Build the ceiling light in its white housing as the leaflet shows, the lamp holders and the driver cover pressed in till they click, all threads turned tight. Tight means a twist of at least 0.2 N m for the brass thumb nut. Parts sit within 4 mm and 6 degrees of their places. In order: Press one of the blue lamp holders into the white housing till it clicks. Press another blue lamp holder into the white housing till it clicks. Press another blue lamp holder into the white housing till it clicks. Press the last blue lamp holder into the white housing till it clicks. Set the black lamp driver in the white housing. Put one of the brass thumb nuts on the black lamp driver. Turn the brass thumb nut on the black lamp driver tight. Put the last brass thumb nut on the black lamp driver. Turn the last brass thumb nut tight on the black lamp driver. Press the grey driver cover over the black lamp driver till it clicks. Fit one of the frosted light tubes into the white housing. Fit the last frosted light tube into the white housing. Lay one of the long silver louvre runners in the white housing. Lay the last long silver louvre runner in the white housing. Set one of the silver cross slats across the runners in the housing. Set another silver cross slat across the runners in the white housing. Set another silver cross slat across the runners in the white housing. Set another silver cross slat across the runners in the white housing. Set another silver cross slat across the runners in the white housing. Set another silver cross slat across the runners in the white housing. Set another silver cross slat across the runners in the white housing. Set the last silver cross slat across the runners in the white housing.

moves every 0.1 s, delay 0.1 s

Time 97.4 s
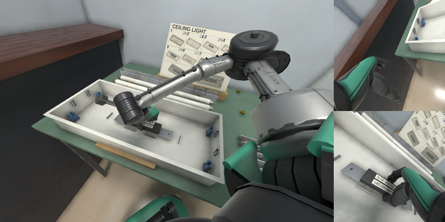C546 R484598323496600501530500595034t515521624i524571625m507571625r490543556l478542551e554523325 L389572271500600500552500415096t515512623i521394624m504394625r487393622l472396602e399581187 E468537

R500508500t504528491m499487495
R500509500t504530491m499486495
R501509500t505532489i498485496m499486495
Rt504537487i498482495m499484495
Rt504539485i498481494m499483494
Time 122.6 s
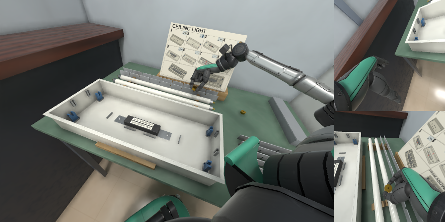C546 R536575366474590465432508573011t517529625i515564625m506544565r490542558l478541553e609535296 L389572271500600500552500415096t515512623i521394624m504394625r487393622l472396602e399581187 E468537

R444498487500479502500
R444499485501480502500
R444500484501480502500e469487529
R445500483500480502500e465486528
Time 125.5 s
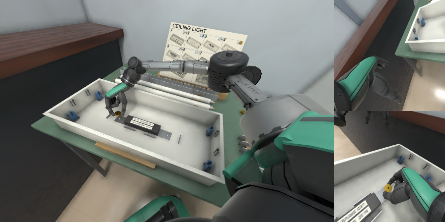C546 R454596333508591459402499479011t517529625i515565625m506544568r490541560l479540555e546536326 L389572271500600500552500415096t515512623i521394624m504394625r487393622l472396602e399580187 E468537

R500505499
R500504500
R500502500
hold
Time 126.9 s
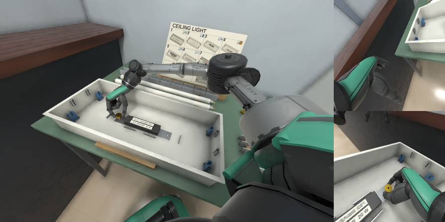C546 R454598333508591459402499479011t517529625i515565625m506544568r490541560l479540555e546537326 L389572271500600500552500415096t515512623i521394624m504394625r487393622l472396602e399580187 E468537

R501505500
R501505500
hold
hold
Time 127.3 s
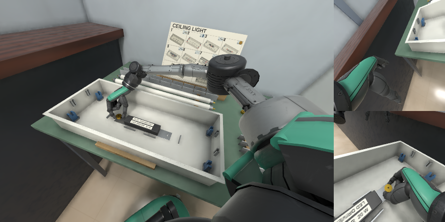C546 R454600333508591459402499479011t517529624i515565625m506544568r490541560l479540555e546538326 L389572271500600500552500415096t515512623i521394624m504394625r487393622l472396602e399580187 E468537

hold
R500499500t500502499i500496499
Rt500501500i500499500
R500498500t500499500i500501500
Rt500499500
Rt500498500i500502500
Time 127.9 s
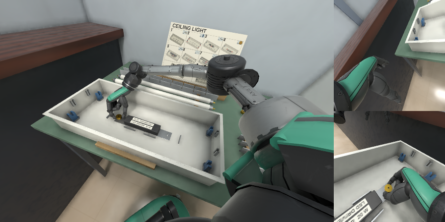C546 R454600333508591459402499479013t516528624i515567625m506544568r490541560l479540555e546538326 L389572271500600500552500415096t515512623i521394624m504394625r487393622l472396602e399580187 E468537

Rt500497500i500503500
Rt500496500i500504500
Rt500496500m500500502r500500502l500500502
Rt499497500m500499504r500500503
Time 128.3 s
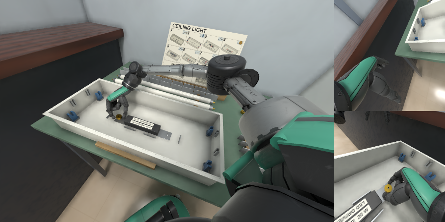C546 R454600333508591459402499479018t516524624i515571625m506544568r490541560l479540555e546538326 L389572271500600500552500415096t515512623i521394624m504394625r487393622l472396602e399580187 E468537

Rr500501503
Rm500499503r500500502l500500502
R500497501m500500502r500500502
R500493502m500500502l500500502
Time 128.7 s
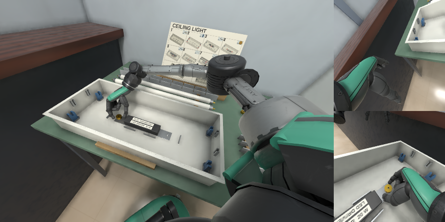C546 R454600333508591459402500479020t516523624i515572625m506543572r490541564l478540558e546538326 L389572271500600500552500415096t515512623i521394624m504394625r487393622l472396602e399580187 E468537

R499488505m500501502r500499502
R499485507
R499486506l501499501
R499490504
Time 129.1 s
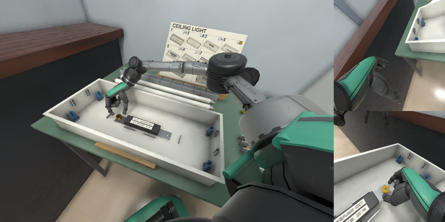C546 R454594336508591459402499479020t515523624i515572625m506544574r490540566l478540559e545536326 L389572271500600500552500415096t515512623i521394624m504394625r487393622l472396602e399580187 E468537

R499495502
hold
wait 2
Rt499496501i500505501m500500504
Rt499486502i501514502m499504522
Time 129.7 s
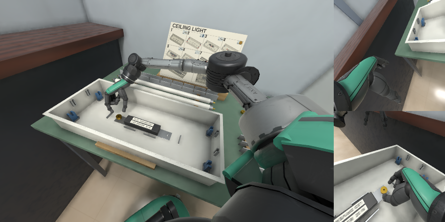C546 R453593336508591459402499479022t515522625i515573626m506544575r490540566l479539560e545536326 L389572271500600500552500415096t515512623i521394624m504394625r487393622l472396602e399580187 E468537

Rt500474501i503525501m498526543
Rt500471498i506525499m498548545
Rt500479496i506519496m499556526
Rt500490497i506509497m502535506
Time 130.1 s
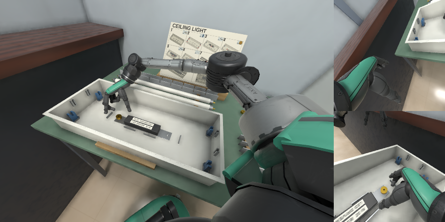C546 R453593336508591459402499479088t515492624i520600626m504588626r490540566l479539560e545536326 L389572271500600500552500415096t515512623i521394624m504394625r487393622l472396602e399580187 E468537

Rm502519499
hold
hold
hold
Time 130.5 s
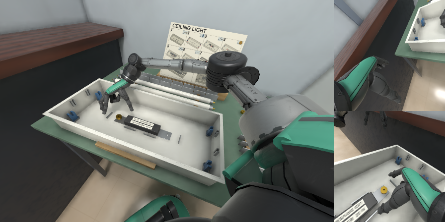C546 R453593336508591459402499479096t515488623i524601626m506607625r490540566l479539560e545536326 L389572271500600500552500415096t515512623i521394624m504394625r487393622l472396602e399580187 E468537

R500499500501499500500t500502501i500502499m500499500
R501497499502496501500t500512501i500497499m500493500
R501495498503491502500t500517501i500492499m500488500e493495500
R501494496505484503500i500492499m500487500
R501493495508477504500t500511500i500490500m500487500
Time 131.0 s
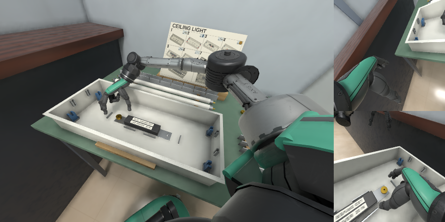C546 R454592336511593464406498467076t515504624i523593625m506595625r490540566l479539560e543534326 L389572271500600500552500415096t515512623i521394624m504394625r487393622l472396602e399581187 E468537

R501495494509472505500t500512500i500487500m500488500
R501496494509470506500t500513500i500488500m500488500
R501498495509469507500t500512500i500489500m500488500e480498498
R501499496508468507500t500510500i500488500m500488500e481497496
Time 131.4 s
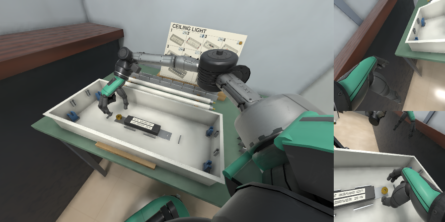C546 R454591334514598483428498431047t515518624i523579625m506580625r490540566l479539560e536534325 L389572271500600500552500415096t515512623i521394624m504394625r487393622l472396602e399581187 E468537

R501499496507468508500t500499500i500496500m500496500e482499496
R500501496506469509500t501509498i500495499m500495499r500500499l500500499e484502497
R500503498505471509500t500499500i500498500m500498500r500500501l500500501e485502497
R500505498504473508500t500503500i500496500m500496500l500500501
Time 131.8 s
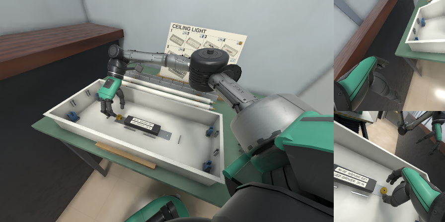C546 R454591333506600496465499406032t515524623i523571625m506572625r490540566l479539559e529534323 L389572271500600500552500415096t515512623i521394624m504394625r487393622l472396602e399581187 E468537

R500503499503480506500t501508499i500496500m500496500r500500499l500500499
R500503499501487503500t502526492i499487497m500488496r500500497l500500497
R501502500501494501500t500501500i500499500m500499500r499500500l500500499
Rt499491502i500504501r500500501l500500501
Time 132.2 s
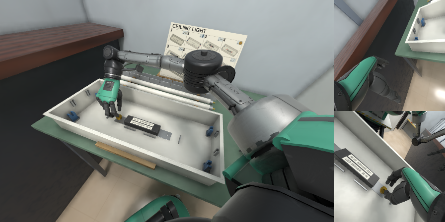C546 R454593333500600500486500401009t516539620i523562624m506564623r490540564l479539558e527536322 L389572271500600500552500415096t515512623i521394624m504394625r487393622l472396602e399581187 E468537

R501500500500500500500
hold
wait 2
R500501500
R500503500
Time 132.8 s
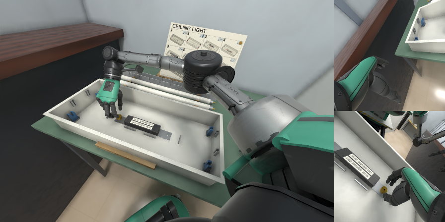C546 R454593333500600500486500401030t515525624i523569625m506569625r490540566l478539559e527536322 L389572271500600500552500415096t515512623i521394624m504394625r487393622l472396602e399581187 E468537

R500508500
R500511500
R500512500
R500512500
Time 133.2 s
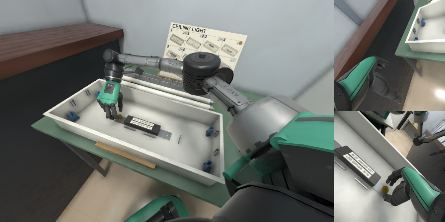C546 R454597333500600500486500401030t515524624i523569625m506569625r490540566l478539559e526538322 L389572271500600500552500415096t515512623i521394624m504394625r487393622l472396602e399581187 E468537

R500509500
R499506500
hold
hold
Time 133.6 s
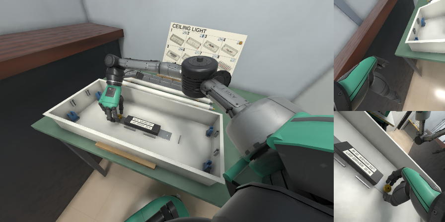C546 R454600333500600500486500401030t515524624i523569625m506569625r490540566l478539559e525539322 L389572271500600500552500415096t515512623i521394624m504394625r487393622l472396602e399581187 E468537

hold
Rt500504501i500495500m500496501
R501499500
Rt500505500i500495500m500495500
hold
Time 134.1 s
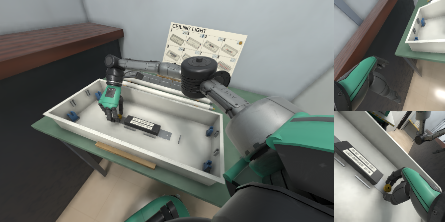C546 R454600333500600500486500401023t515528625i523565626m506566626r490540566l478539559e526539322 L389572271500600500552500415096t515512623i521394624m504394625r487393622l472396602e399581187 E468537

Rt500506498i500497499m500497498
Rt501513496i499494498m500494497r500500497l501501498
Rt502520493i499491497m500490496
Ri499491497r500500497l501500497
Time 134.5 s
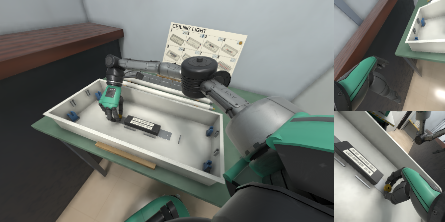C546 R454600333500600500486500401018t515532624i523563625m506565625r490540564l479540558e526539322 L389572271500600500552500415096t515512623i521394624m504394625r487393622l472396602e399581187 E468537

Ri499490497m500489496r500500497l500500498
R500499499r500500497l500500498
R500500499500513501500r500500497l500500498e515496505
R501500500501535500500t501519494r500500497l500501498
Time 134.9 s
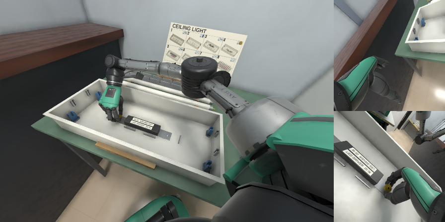C546 R454600333500600500480500402017t516531624i524562625m507564625r490540560l479540555e528539323 L389572271500600500552500415096t515512623i521394624m504394625r487393622l472396602e399581187 E468537

R502500500501551500500
R502500500500557500500i498492497r500501498l500501498e560488507
R501500500500556501500
R501500500500552501500e539473499
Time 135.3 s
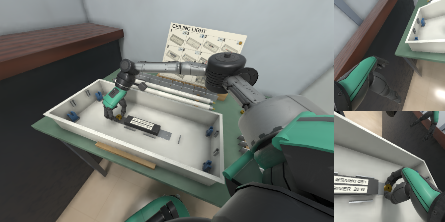C546 R454600333501600500418501443017t515532624i523563625m507565625r491541558l478541553e549534326 L389572271500600500552500415096t515512623i521394624m504394625r487393622l472396602e399581187 E468537

R501500500500548501500t503518494r499501499l500501498
R501500500500540500500e511463495
R501500500500533500500
R501500500501529500500r500501499
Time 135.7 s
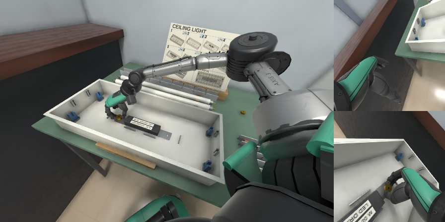C546 R454601333500600500400500499017t515532624i523563625m507565625r490542557l478542551e555520325 L389572271500600500552500415096t515512623i521394624m504394625r487393622l472396602e399581187 E468537

R501500500501527500500e492473494
R501499500501518500500
hold
hold
